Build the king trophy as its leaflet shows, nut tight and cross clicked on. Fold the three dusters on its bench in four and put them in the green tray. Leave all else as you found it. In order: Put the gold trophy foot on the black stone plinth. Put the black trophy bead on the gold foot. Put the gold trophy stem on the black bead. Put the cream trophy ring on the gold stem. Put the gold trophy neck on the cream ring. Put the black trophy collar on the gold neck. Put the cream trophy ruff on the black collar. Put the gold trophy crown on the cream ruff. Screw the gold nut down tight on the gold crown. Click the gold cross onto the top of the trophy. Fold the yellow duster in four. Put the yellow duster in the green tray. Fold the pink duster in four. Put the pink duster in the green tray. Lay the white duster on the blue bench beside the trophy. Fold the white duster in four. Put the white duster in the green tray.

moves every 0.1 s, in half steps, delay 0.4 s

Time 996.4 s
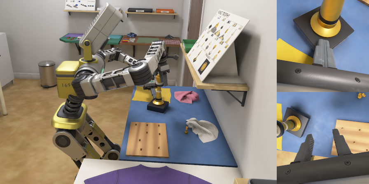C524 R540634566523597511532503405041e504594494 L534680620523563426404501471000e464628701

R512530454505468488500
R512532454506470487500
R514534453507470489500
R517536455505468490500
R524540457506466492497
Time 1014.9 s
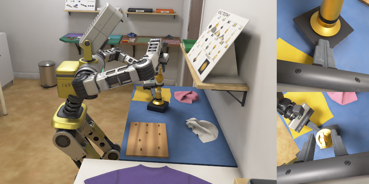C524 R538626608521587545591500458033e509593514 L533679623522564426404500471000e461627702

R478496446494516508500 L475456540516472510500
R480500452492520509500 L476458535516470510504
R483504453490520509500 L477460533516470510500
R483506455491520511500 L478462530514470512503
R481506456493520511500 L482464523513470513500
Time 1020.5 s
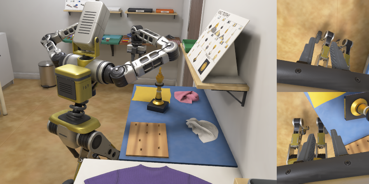C524 R497625633500600500596500471033e546587579 L405626685500600500596500471032e344603676

B500500560
B500500555
B500500549
B500500543
R502500499 L503500501 B500500537
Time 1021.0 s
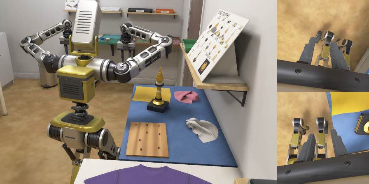C524 R482625648500600500600500494033e541587610 L380626677500600500600500494032e321603651

B500500531
B500500524
B500500517
R502500499 L500500500500502500500 B500500510
B501500503
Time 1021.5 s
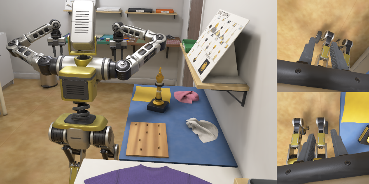C524 R469625656500600500599500510033e534587627 L365626668500600500599500511032e311603634

B507500500
B516500499
L501502504 B526500500
B536500500
B545500500
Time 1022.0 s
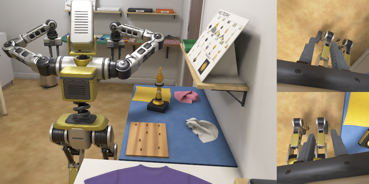C524 R468625657500600500599500513033e533587632 L362626667500600501599500512032e309603631

B552500499
B557500499
B562500499
B565500500
B567500500
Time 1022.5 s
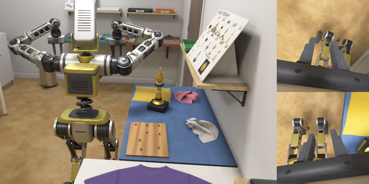C524 R469625682500600500599500513033e534587652 L364626692500600500599500512032e311603652

B567500499
B566500499
B562500500
B558500500
B552500499
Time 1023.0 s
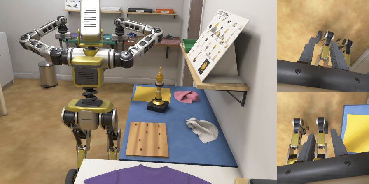C524 R472625718500600500599500512033e537587688 L367626728500600500599500512032e313603688

B545500499
B537500500
B528500500
B518500500
B508500500
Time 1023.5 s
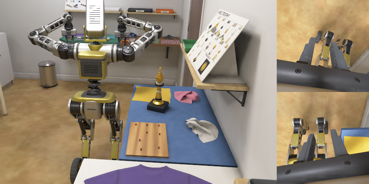C524 R474626747500600500599500512033e539587718 L369626757500600500599500512032e316603719

B501500498
B499500493
B500500487
B501500481
B501500475
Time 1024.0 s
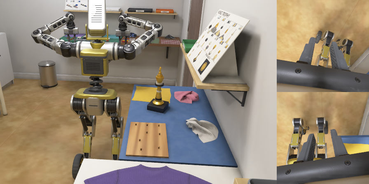C524 R475625753500600500599500512033e540587727 L370626764500600500599500511032e316603728

B501500470
B502500465
B502500459
L503500501 B502500454
B501500449
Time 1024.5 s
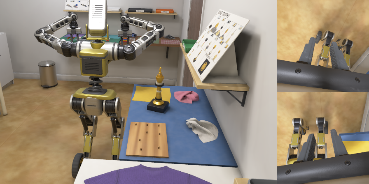C524 R481625749500600500600500504033e544587718 L377626768500600500600500504032e321603737

B501500445
R501500497 B502500441
B502500436
B502500432
B502500429
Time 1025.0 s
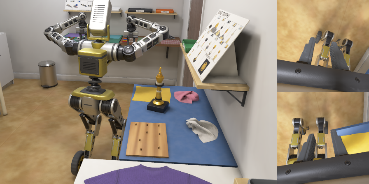C524 R494625740500600500599500486033e550587698 L396626778500600500599500485032e335603757

B502499427
B502499424
B502500421
B502500419
L500500500 B502500418
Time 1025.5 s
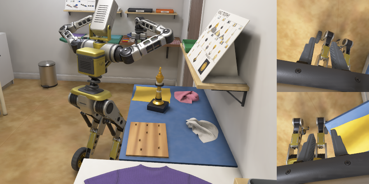C524 R510625723500600500592500461033e553587667 L425626785500600500592500460032e361603781

B502500416
B502500415
B503500415
B503500416
B502500416
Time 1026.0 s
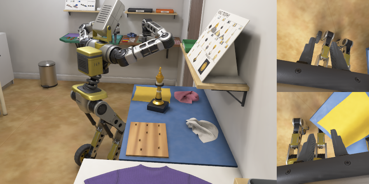C524 R522625698500600500575500434033e546587632 L460626783500600500575500434032e398603799

B502500417
B502500418
B502499419
B502499421
B502500424
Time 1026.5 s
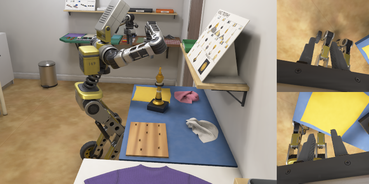C524 R526625669500600500551500414033e527587599 L494626770500600500550500413032e440603805

B502500427
B502500430
L500500500 B502500434
B502500438
B502500441
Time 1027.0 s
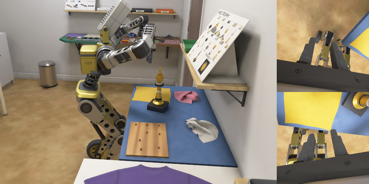C524 R521625643500600500523500403033e502587576 L520626749500600500522500403032e479603798

B502500445
B501500450
B501500456
R501500502 B501500461
L501500502 B501500466
